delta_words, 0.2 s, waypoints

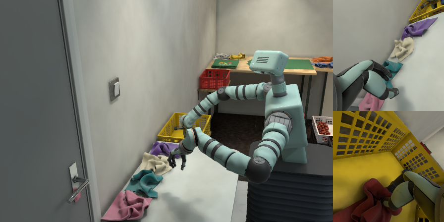R 99 977 1964, -1 100 -5, 9 5 99, 2, tips 13 22 104, 17 37 104, 5 37 105. L 26 747 1244, 0 100 1, 80 0 -60, 29, tips 13 -18 104, 18 -60 105, 3 -60 105. Base. Camera 997, -1 36 93, 100 3 0

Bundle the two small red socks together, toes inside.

R up 1 near 2 tipaway 0 close 2t502522493i499488494m499495497 L right 0 open 1t500501500i500500500m500500500 B500500500
